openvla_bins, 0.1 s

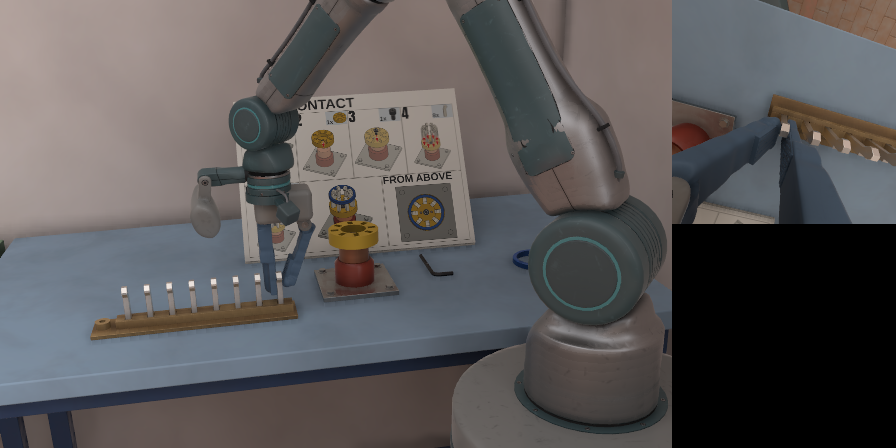R -90 90 1155, 5 95 31, -99 9 -13, 7. Camera 491, -4 -95 -32

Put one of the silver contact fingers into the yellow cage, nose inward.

127 119 125 128 128 128 0
